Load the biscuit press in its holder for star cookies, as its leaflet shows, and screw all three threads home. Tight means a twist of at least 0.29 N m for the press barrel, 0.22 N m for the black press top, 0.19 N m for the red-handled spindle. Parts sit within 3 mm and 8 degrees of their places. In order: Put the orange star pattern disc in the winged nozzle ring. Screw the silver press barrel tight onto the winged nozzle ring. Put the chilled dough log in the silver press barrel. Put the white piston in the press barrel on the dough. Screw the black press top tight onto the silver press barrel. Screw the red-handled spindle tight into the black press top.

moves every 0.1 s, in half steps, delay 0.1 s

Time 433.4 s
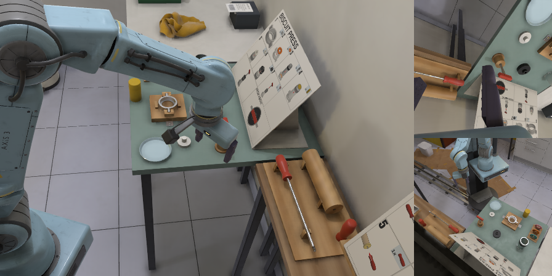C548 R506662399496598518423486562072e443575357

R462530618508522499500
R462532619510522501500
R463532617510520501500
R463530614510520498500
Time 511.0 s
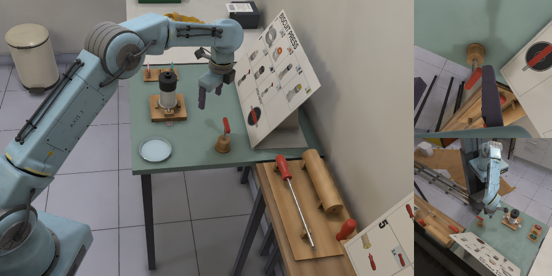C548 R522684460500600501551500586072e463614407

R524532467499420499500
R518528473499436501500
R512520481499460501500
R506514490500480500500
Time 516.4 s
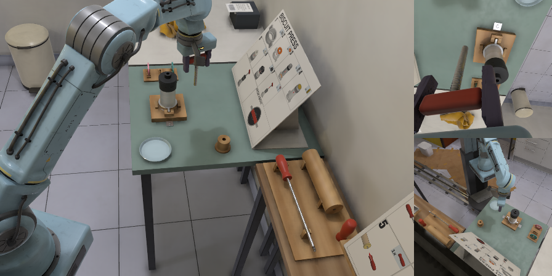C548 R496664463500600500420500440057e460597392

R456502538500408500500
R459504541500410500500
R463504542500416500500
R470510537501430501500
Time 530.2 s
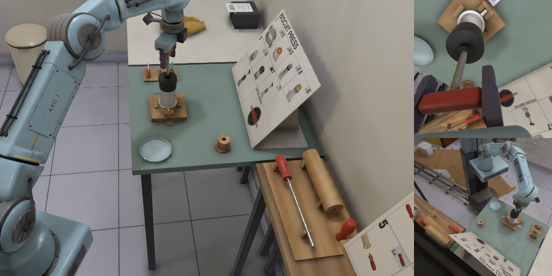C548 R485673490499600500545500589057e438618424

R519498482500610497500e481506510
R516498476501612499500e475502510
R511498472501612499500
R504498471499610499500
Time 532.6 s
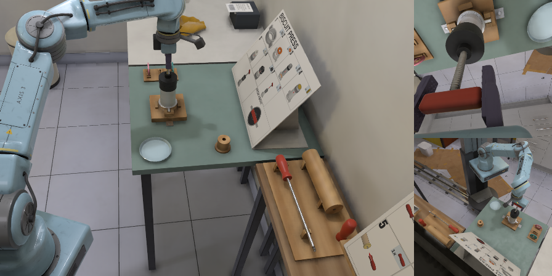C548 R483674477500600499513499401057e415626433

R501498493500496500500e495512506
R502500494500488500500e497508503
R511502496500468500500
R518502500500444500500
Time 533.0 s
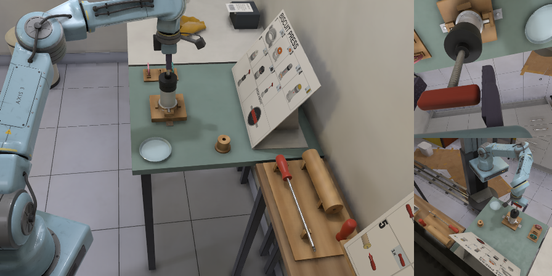C548 R484673476500600500520500402072e415627433

R523502510500416500500
R527500518499396499500
R526500525499388499500
R519498530499386501500
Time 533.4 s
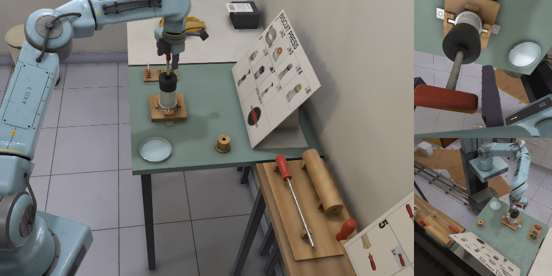C548 R488673478501600500569499428072e422623431

R511500533499384501500
R505500534500386500500
R496500534500384500500
R489500533500384500500
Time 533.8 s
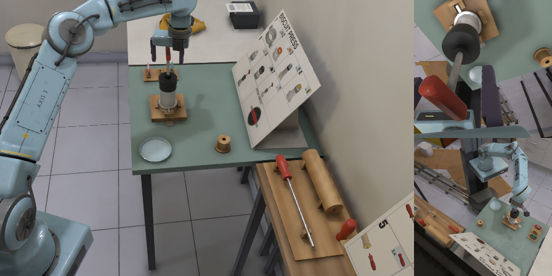C548 R491673486501600500599499517072e434622427

R483500531499386501500
R476500527499386501500
R473502519500384500500
R467500513500386500500
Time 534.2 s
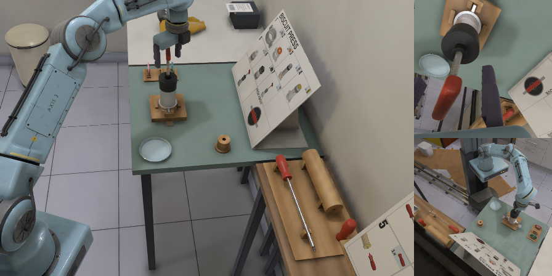C548 R487673492500600500551500586072e437621426

R465498506500386500500
R466502499500386500500
R467500489500386500500
R469500483497386500500
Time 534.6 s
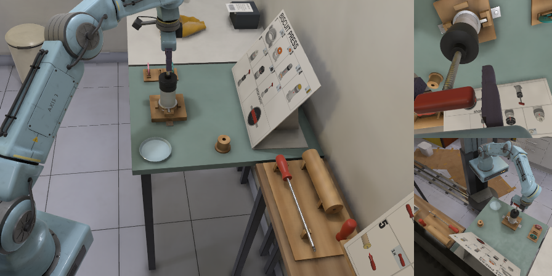C548 R480673493500600501477499597072e436617424

R473500479497386500500
R477500474500384500500
R487498467500384500500
R492498464500384500500e506462466
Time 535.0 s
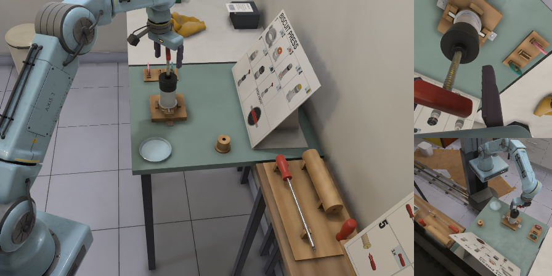C548 R474673487499600500407499536072e436606416

R498500466500388500500
R505500467500388500500
R514500469500392500500
R518500473500396500500
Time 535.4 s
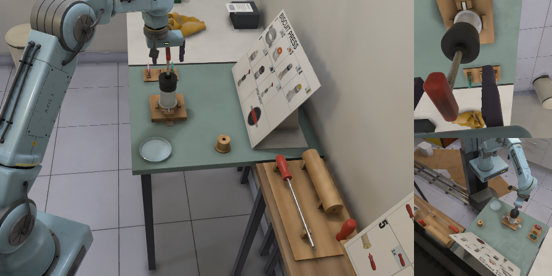C548 R474673481500600500407500464072e439601410

R521500479499398499500
R529500483500396500500
R528500487499402501500
R526500491500414500500
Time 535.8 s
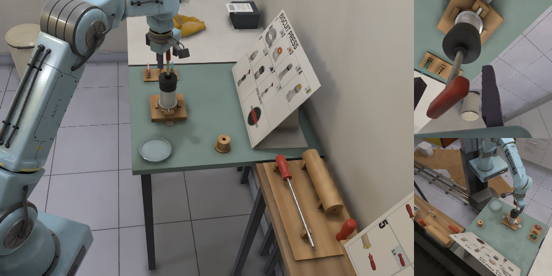C548 R478673476500600500460500408072e446599405

R518500500500434500500
R512500508500458500500
R506500511500478500500
R502502504500492500500
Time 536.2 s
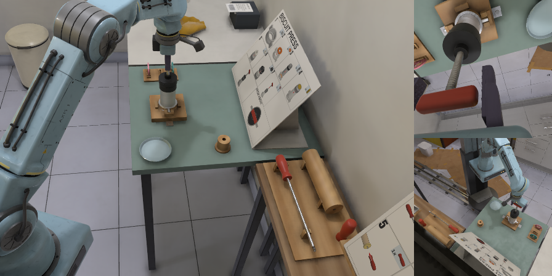C548 R483673476500600500511500401072e451602404

hold
R500500500
hold
R500500500500500500478
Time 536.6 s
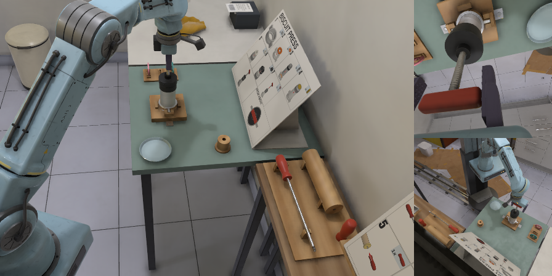C548 R483673476500600500513500401072e452602404

R500500503
hold
hold
R497500500500512500500
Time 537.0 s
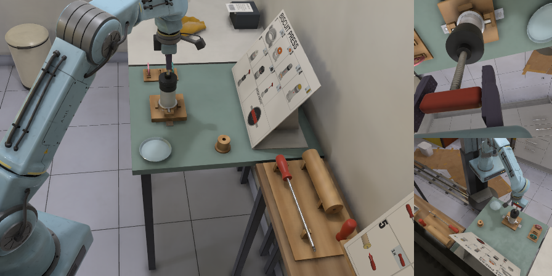C548 R483673477500600500513500401057e452602404

R492500501500534500500
R486500501500560500500
R480500504500584500490
R476500509500600500500
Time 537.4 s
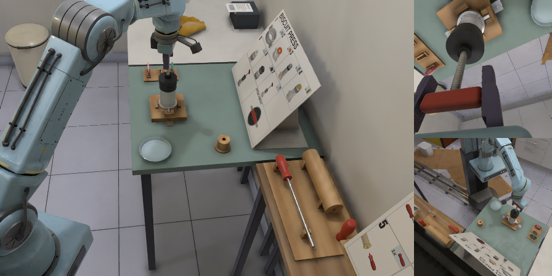C548 R481673477500600500480500402057e449601405

R478500513500606500500
R481500518500608500500
R486500522501608499500
R489500525501610499500
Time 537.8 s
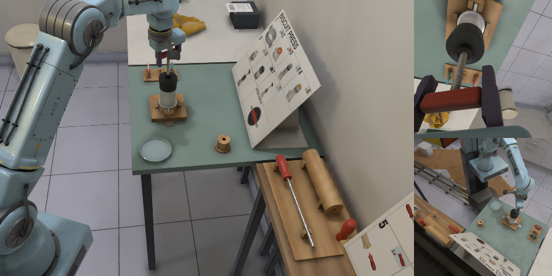C548 R476673481499600499411499455057e441602410

R495500527501612499500
R500500530501614499500
R507500528501614499500
R513500525501614499500
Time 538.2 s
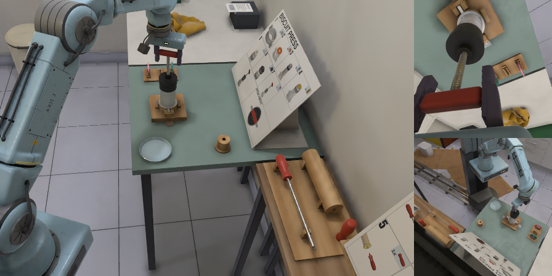C548 R475674486499600499404499526057e438606415

R518500522501614499500
R522500520500614497500e489536530
R525500514500614497500e490534529
R527498508500614497500
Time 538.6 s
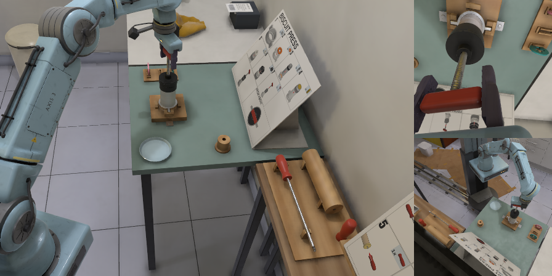C548 R480674491499600500467500594057e435615423

R528498501500614497500
R530498497501614499500
R528498490500614497500
R525498484500614497500
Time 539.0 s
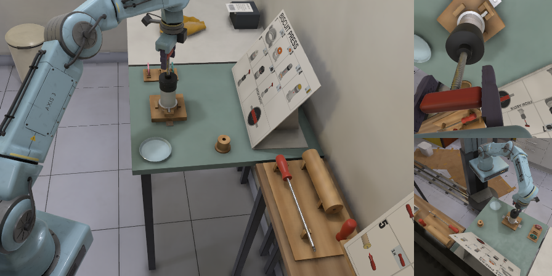C548 R486674490499600500550500587057e436620426

R520498480500614497500
R516498476500614500500
R510498474500614500500
R504498471500614497500
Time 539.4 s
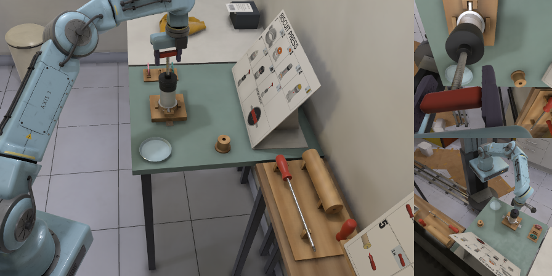C548 R489674485499600500598500518057e432620427

R498498472500612497500e461506514
R494498473500614500500e458512514
R487498475500614500500e457516515
R482496478501610499500
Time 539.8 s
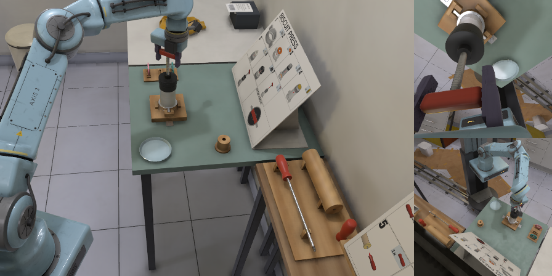C548 R488674480500600500585500447057e426621429

R482496484500598497500
R484498488500582500500
R487498494500562500500
R490498496500546500500
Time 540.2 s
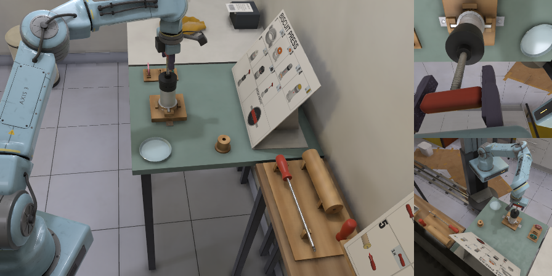C548 R484674477500600500532500405057e417625432

R493498499500532500500e486518509
R496498499500520500500
hold
hold
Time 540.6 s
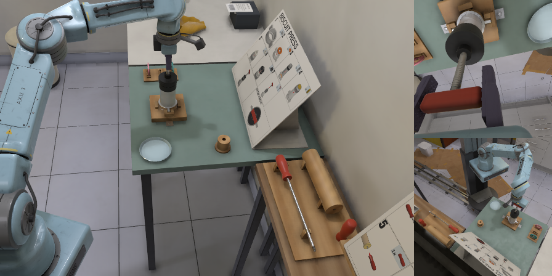C548 R483674477500600500513500401057e414628434

R500498500500502500515
hold
hold
hold
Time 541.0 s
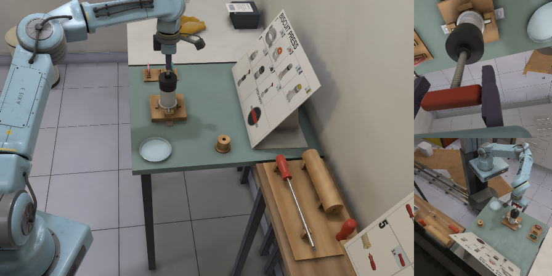C548 R483674477500600500512500401072e414628434

hold
R499500499
R500500497
R501498496
R502496494
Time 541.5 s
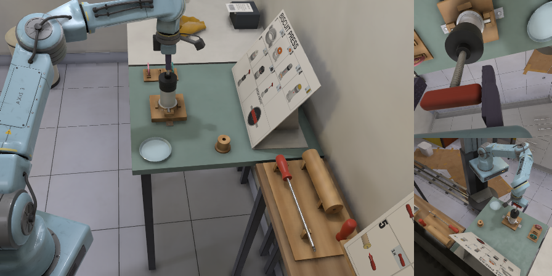C548 R483674476500600500512500401072e414628434

R500482494
R500462494
R500440497
R500424497
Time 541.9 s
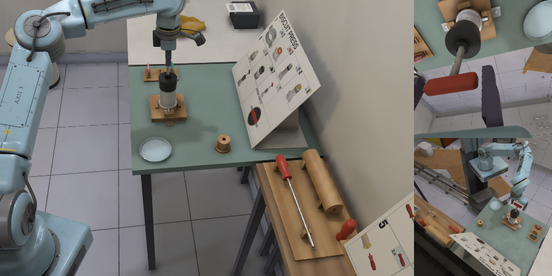C548 R483668475500600500512500401072e414626433

R495422488
R487430472
R476444460
R470456449
